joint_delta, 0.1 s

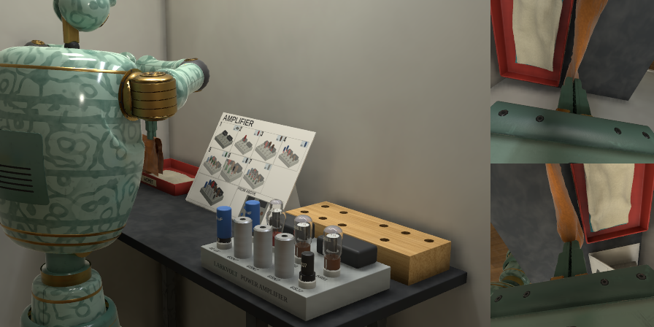R joints 101 -9 -95 56 129 -106 34, 522 84 190, 0 0 -100, 90 -44 0, 2. L joints 110 31 -110 75 133 -94 -47, 582 211 191, 1 -2 -100, -90 44 -1, 2. Torso joints 316. Base. Camera -1254 -1152 624, 87 44 -24, 45 -89 0

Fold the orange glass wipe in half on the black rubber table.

R501501500504500500503502 L501502500504499501502501 B510496498
